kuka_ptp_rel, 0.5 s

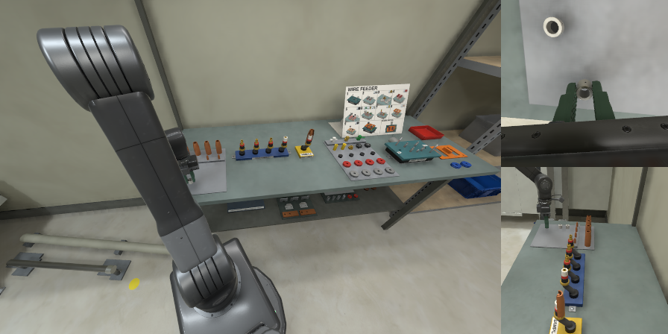R joints -3 32 102 0 47 14, 475 -45 40, 0 0 -100, -19 -98 0, 20. Torso joints 431. Base. Camera -97 -40 620, 62 -35 -70, -49 -87 0

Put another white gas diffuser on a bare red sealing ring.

PTP_REL {A1 10.74, A2 -6.14, A3 -5.13, A4 -0.11, A5 9.44, A6 -5.36}
GRIP(0.0)
